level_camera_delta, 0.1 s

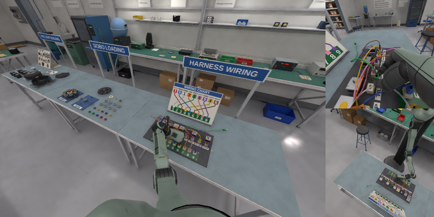R 158 810 567, 37 79 50, 81 0 -59, 3, tips 18 40 149, 22 69 151, 8 54 77, -14 51 68. Base. Head 46 42. Camera 1660, 0 67 74, 100 0 0

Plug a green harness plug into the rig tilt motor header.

R499506500501500500497t503515496i503486495m500499499r500501500 B500500500 E499500
